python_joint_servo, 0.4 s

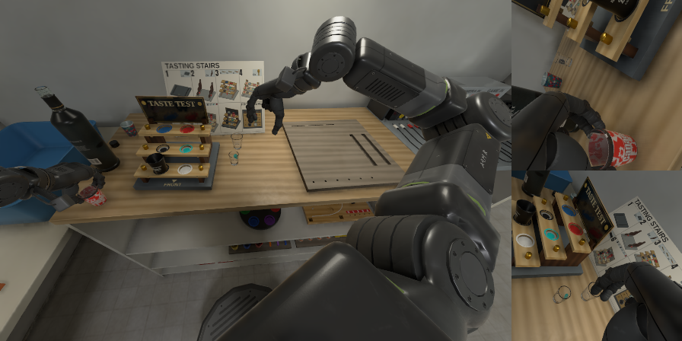R joints 122 82 -92 127 87 -73 33, 400 -300 234, 8 2 -100, 96 26 9, 61, tips 14 9 124, 24 85 126, 6 85 125, -10 40 66, -21 39 60. L joints 99 44 -106 91 73 -41 3, 603 191 57, 25 22 -94, -66 75 0, 42, tips 15 -16 124, 24 -73 125, 6 -73 125, -10 -40 65, -21 -39 59. Torso joints 286. Base. Head -34 46. Camera 81 -46 494, 54 -39 -74, -57 -82 3
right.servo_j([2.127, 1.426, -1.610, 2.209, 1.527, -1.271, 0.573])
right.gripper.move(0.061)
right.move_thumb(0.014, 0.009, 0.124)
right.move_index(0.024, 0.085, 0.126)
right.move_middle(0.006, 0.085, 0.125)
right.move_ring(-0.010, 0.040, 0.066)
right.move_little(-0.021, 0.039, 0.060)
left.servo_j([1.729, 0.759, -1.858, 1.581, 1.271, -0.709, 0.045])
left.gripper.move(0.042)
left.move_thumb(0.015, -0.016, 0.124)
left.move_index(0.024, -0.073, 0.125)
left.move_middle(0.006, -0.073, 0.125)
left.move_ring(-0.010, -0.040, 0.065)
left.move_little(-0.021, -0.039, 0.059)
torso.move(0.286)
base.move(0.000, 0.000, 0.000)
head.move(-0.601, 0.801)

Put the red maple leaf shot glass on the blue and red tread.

right.gripper.move(0.062)
right.move_thumb(0.015, 0.008, 0.124)
right.move_little(-0.021, 0.039, 0.059)
left.servo_j([1.758, 0.762, -1.856, 1.586, 1.302, -0.729, 0.030])
left.gripper.move(0.026)
left.move_thumb(0.016, -0.032, 0.121)
left.move_index(0.023, -0.066, 0.124)
left.move_middle(0.006, -0.065, 0.123)
left.move_ring(-0.010, -0.040, 0.061)
left.move_little(-0.020, -0.040, 0.056)
head.move(-0.599, 0.800)
